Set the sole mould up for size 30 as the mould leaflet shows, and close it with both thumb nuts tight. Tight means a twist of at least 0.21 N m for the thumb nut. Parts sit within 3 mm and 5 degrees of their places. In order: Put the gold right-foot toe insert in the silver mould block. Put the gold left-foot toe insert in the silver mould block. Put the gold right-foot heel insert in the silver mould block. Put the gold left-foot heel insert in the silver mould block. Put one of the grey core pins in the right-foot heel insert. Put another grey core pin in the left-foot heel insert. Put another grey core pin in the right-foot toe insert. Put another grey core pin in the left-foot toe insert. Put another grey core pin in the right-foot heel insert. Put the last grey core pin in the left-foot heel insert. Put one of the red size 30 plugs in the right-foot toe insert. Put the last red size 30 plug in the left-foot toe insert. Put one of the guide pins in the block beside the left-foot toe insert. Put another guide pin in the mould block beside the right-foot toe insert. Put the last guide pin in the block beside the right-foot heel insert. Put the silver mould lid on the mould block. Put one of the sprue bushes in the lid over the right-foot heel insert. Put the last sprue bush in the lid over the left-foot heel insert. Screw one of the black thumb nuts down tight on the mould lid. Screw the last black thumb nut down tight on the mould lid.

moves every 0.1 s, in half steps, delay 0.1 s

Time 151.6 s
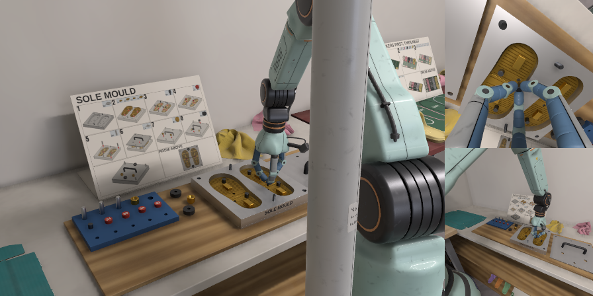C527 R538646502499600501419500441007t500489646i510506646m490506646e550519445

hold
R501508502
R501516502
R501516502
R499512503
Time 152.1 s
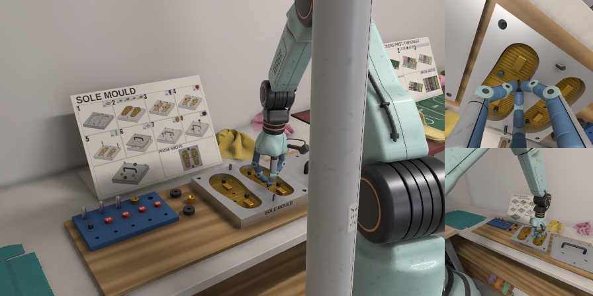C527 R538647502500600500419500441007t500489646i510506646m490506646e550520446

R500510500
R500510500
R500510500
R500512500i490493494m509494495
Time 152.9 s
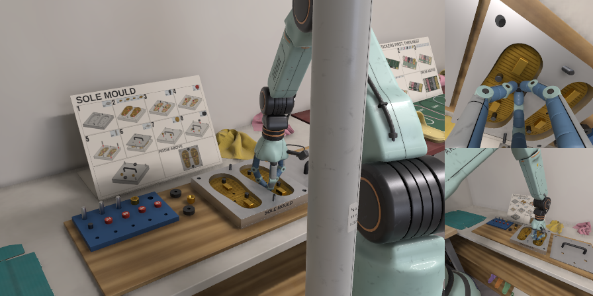C527 R538651502500600501419500441007t500489646i510505646m490506646e550523447

R500500500500506500500t500501500i499500500m501500500
R500500500500502500500t500498500i502501500m498501500
R499498498500496500500t500496500i504502500m496502500
R499496498
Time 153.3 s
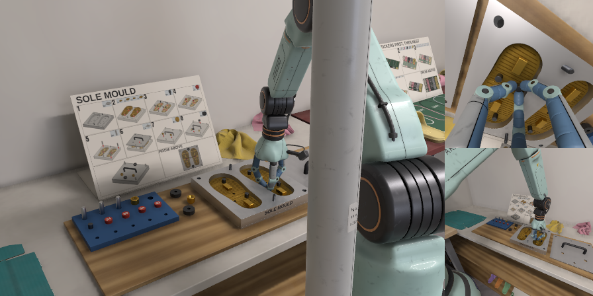C527 R538651502500600500418500443009t500487647i511505646m489506647e550523448

R500490500
R500484500i502502501
R497476499t500498500i502502500m498501500
R482472493i502502500
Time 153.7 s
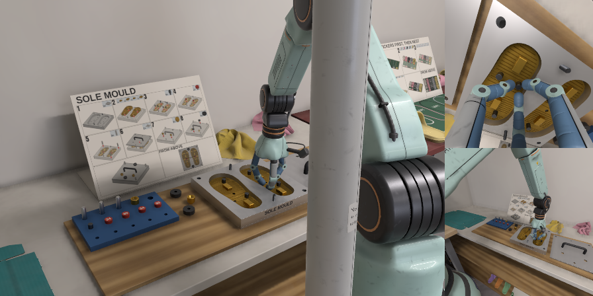C527 R538649502500600500419500442016t500484647i514507646m486508646e550521446

R461470484
R435478471t500499500
R416486462
R403492457m500501500
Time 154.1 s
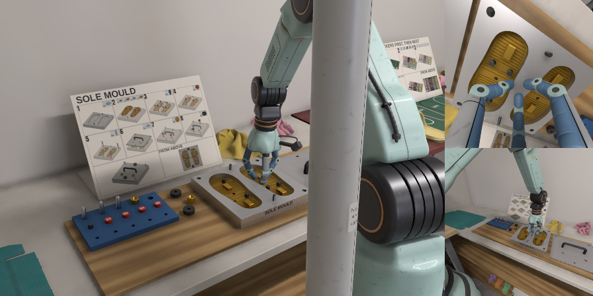C527 R530643499500600501419500442020t500482647i516508646m484509646e547518442

R401496458
R403498457
R404500459
R404500459
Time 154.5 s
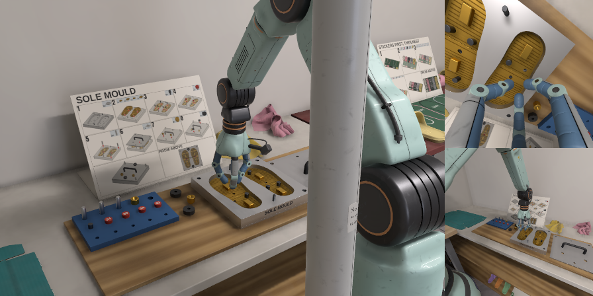C527 R509642489500600501419500442020t500482647i516509646m484509646e537517437

R403500457
R403500457
R405502456
R404500459
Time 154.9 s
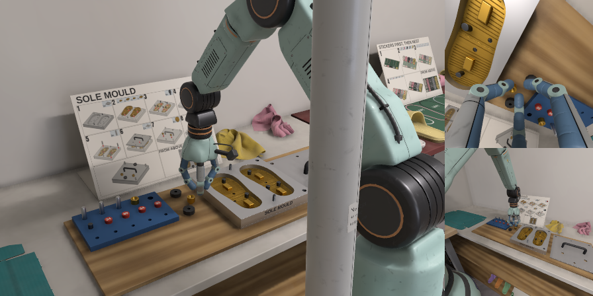C527 R488642480500600501419500442020t500482647i516509646m484509646e527519432

R404500459
R404500459
R403500457
R406500458
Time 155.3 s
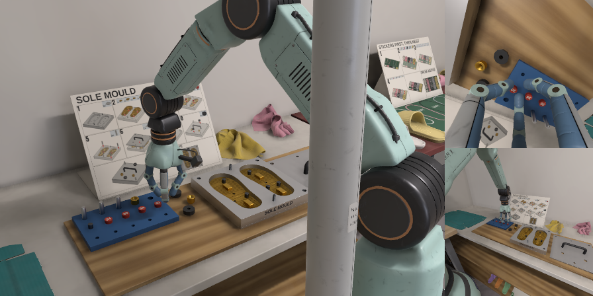C527 R467642470500600501419500442020t500482647i516509646m484509646e517523428

R403502457
R403502457
R403504457
R408508459
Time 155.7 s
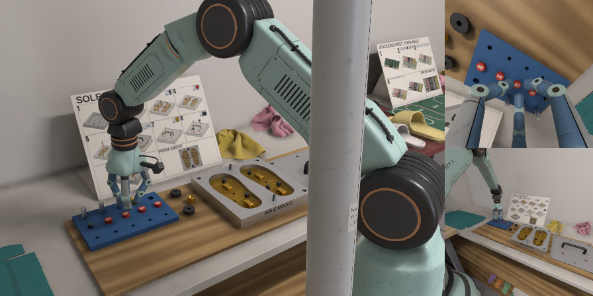C527 R446642461500600500419500442020t500482647i516509646m484509646e507531424

R416514462
R436520473
R463522485
R484514494
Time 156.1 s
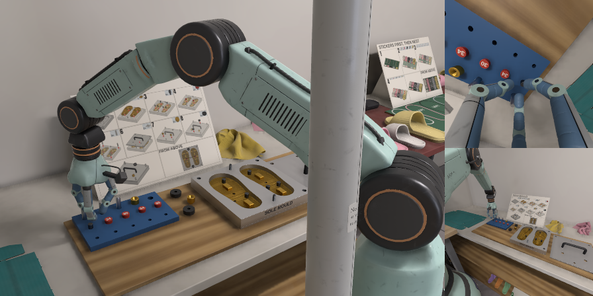C527 R428645453500600500419500442020t500482647i516509646m484509646e497541420

hold
hold
hold
R501512502
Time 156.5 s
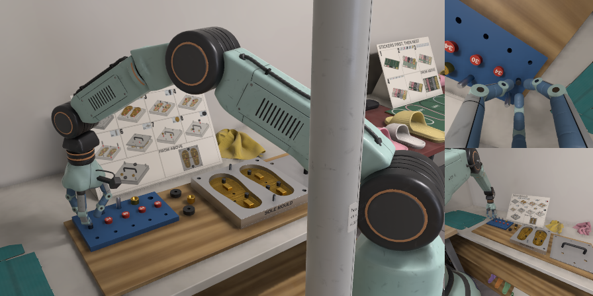C527 R426647452499600500419500442020t500482647i516509646m484510646e496544420

R501522502
R500524500501500502500
R500520500t500505500i496499500m503498500
R500512500
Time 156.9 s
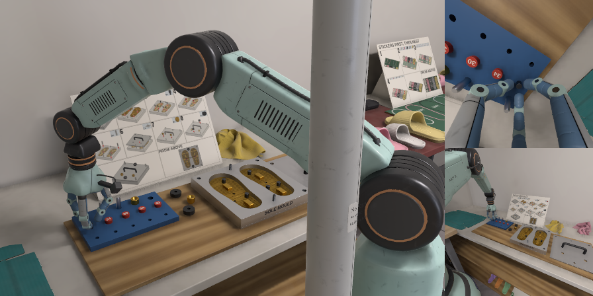C527 R426650452499600500419499442020t500482647i516509646m484510646e495545420

R500506500t500505500i496498500m503497500
Rt500505500i496498500m504497500
Rt500505500i497498500m504498500
Rt500505500i496498500m504498500
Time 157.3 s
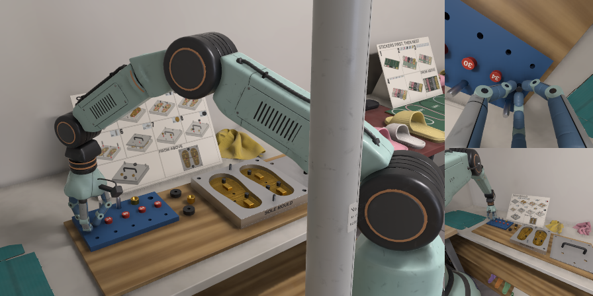C527 R426652452499600501419499442011t500488647i512507646m488507646e495546420

Rt500502499i498498499m502499499
Rt500505497i494496496m506496496
R500496500t500508494i490494493m510494493
R500488500t500509495i489494494m511494494
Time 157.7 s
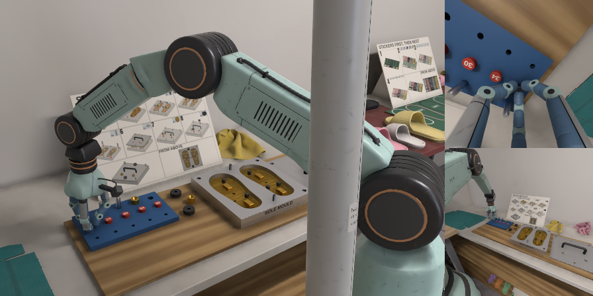C527 R426652452499600501419499442008t500489647i511506647m489506647e495546420

R500480500i490494494m510494494
R501474502t500508496
R516470506
R536470513
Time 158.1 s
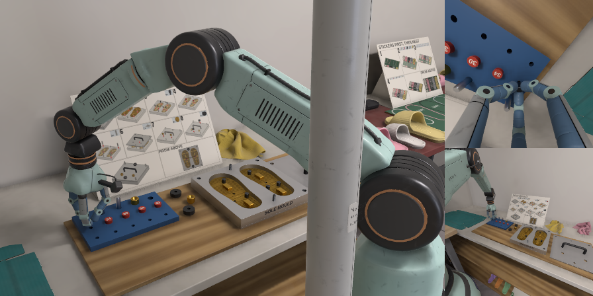C527 R426648452498600501419499442007t500490646i510506646m490506646e496544420

R562476523
R581484531
R593490534499500498500
R596494535
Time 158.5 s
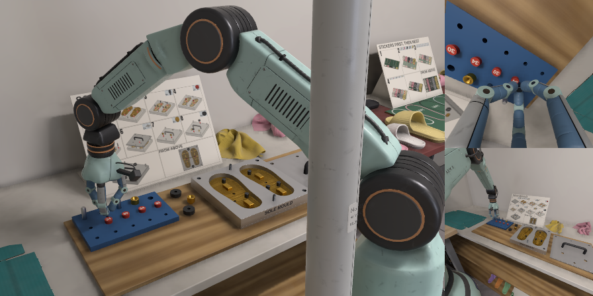C527 R438643457498600501419499442007t500490646i510506646m490506646e503534422

R596498537
R594500536
R593500534
R596498535
